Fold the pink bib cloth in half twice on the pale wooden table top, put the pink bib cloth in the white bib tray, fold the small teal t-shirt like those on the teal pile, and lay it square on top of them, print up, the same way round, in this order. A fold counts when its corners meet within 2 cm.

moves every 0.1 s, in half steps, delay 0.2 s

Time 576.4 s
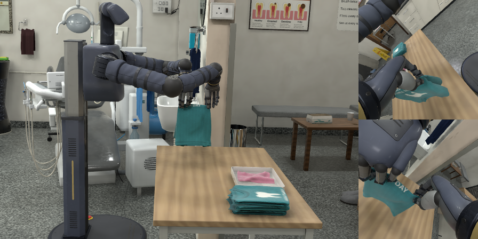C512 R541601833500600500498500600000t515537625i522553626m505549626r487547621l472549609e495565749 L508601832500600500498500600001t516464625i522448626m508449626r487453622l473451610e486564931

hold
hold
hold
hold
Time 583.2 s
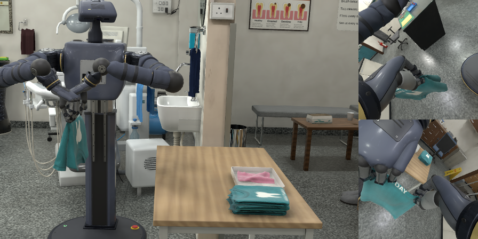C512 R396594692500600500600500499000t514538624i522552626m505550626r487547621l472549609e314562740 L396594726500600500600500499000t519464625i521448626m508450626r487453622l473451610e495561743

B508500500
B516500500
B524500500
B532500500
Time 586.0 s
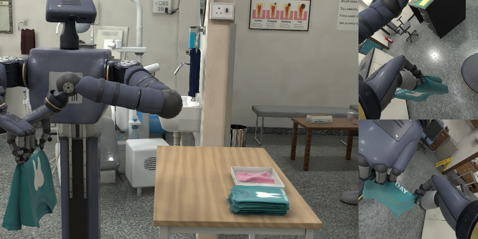C512 R394594559500600501600500498000t514538624i522552626m505550626r487547621l472549609e312562608 L394594593500600500600500498000t519464625i521448626m508450626r487453622l473451610e493561610

B524501525
R504504491 B537501537
L507506488502498501500 B548502545
B555503552
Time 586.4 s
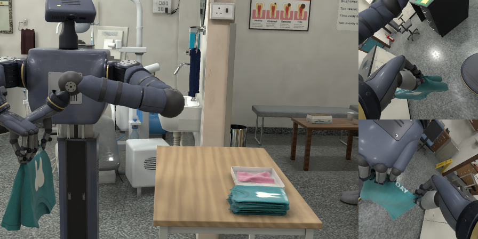C512 R401593553500600499600500504000t514538624i522552626m505550626r487547621l472549609e319562592 L400593587500600499600500503000t519464625i521448626m508450626r487453622l473451610e500561607

R504500500 B558503556
B558503555
B554503552
B546502545
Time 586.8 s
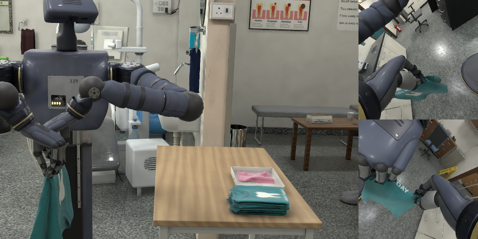C512 R427593530500600500598500520000t514538624i522552626m505550626r487547621l472549609e341562555 L421593563500600500598500520000t519464625i521448626m508449626r487453622l473451610e516561600

B536501534
B524501523
R493494506 B511501511
L493496506
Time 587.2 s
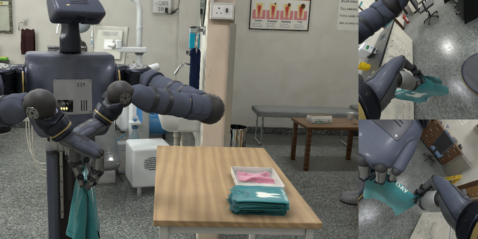C512 R450594516499600501595501532000t514538624i522552626m505549626r487547621l472549609e358562533 L440594548500600500595500532000t519464625i521448626m508449626r487453622l473451610e527561598

B500500501
R497498503 B502500503
R501502498 B503500504
B504500505
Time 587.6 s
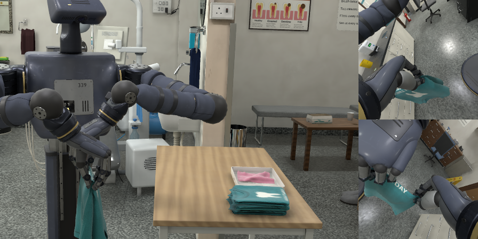C512 R451593515500600500594500533000t514538624i522552626m505549626r487547621l472549609e359562532 L440593547500600500594500533000t519464625i521448626m508449626r487453622l473451610e528561597

B505500505
B505501506
B506501506
B507501507
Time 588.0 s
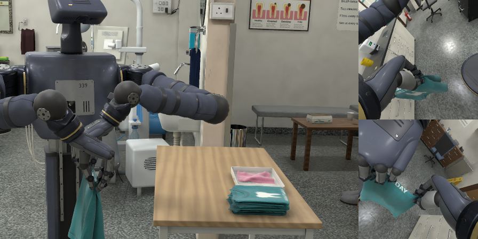C512 R454593514500600500594500534000t514538624i522552626m505549626r487547621l472549609e361562529 L443593546500600500594500535000t519464625i521448626m508449626r487453622l473451610e529561597

B508501507
B509501507
B509501507
B509501508
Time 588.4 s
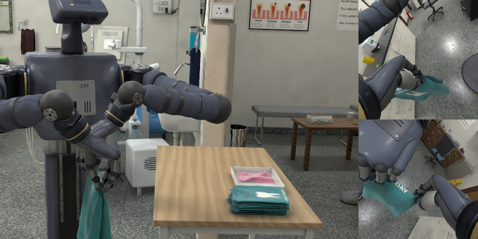C512 R459593512500600500593500537000t514538624i522552626m505549626r487547621l472549609e365562525 L446593543500600500593500537000t519464625i521448626m508449626r487453622l473451610e532561597

B510501509
B510501509
B510501509
B510501509
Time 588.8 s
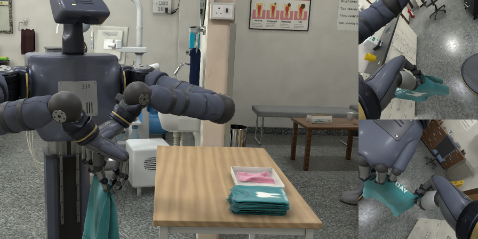C512 R464593510500600500592500539000t514538624i522552626m505549626r487547621l472549609e370562520 L451593541500600500592500540000t519464625i521448626m508449626r487453622l473451610e535561596

B511501509
B511501509
B510500509
B510500509
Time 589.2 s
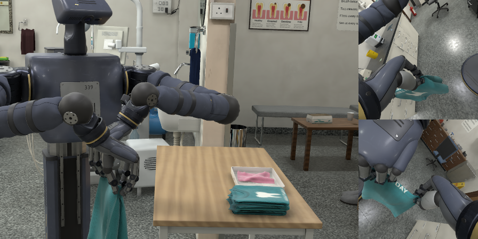C512 R470593507500600500591500542000t514538624i522552626m505549626r487547621l472549609e376562514 L456593538500600500591500542000t518464625i521448626m508449626r487453622l473451610e538561596

B510501510
B510501510
B509501509
B509500508
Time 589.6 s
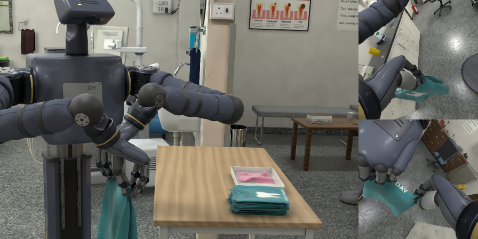C512 R476593505500600500589500545000t514538624i522552626m505549626r487547621l472549609e382562509 L460593535500600500589500545000t518464625i521448626m508449626r487453622l473451610e541561596

B508500508
B508500508
B507500508
B506500506
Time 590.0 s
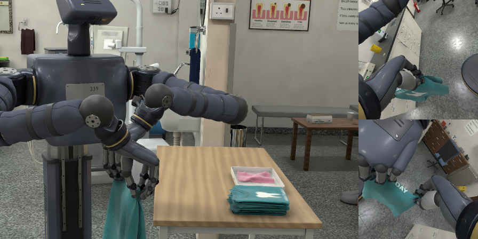C512 R480593503500600500588500547000t514538624i522552626m505549626r487547621l472549609e386562505 L465593533500600500588500547000t518464625i521448626m508449626r487453622l473451610e543561596

B505500506
B505500506
B504500505
B503500503
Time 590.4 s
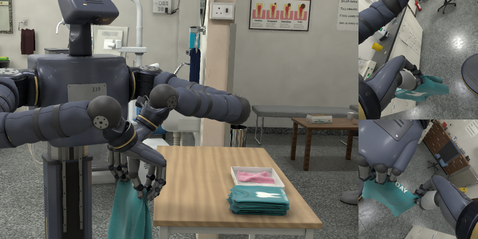C512 R484593502500600500587500548000t514538624i522552626m505549626r487547621l472549609e390562502 L468593531500600500587500549000t518464625i521448626m508449626r487453622l473451610e545561595

B502500503
hold
hold
hold
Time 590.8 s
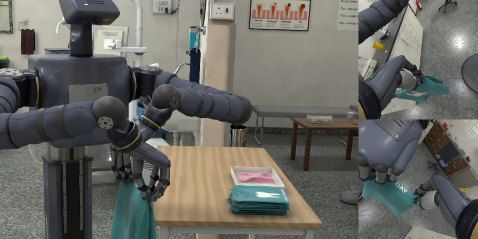C512 R486593501500600500587500549000t514538624i522552626m505549626r487547621l472549609e391562501 L469593530500600500587500550000t518464625i521448626m508449626r487453622l473451610e546561595

B500500500
hold
hold
hold
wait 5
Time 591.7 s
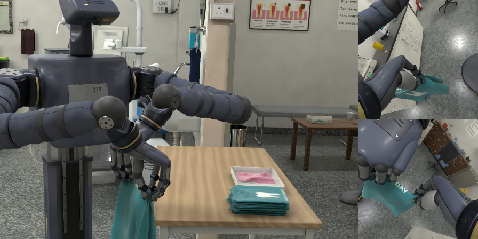C512 R486593501500600500587500549000t514538624i522552626m505549626r487547621l472549609e391562501 L469593530500600500587500550000t518464625i521448626m508449626r487453622l473451610e546561595

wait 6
B500500499
B500500497
B500500497
hold
hold
hold
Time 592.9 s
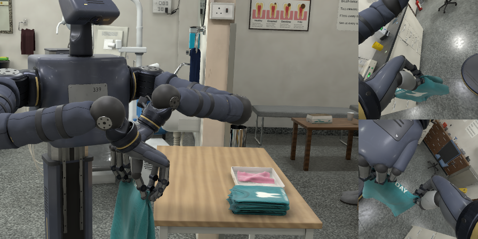C512 R485593501500600500587500549000t514538624i522552626m505549626r487547621l472549609e390562501 L469593530500600500587500549000t518464625i521448626m508449626r487453622l473451610e546561595

hold
hold
hold
hold
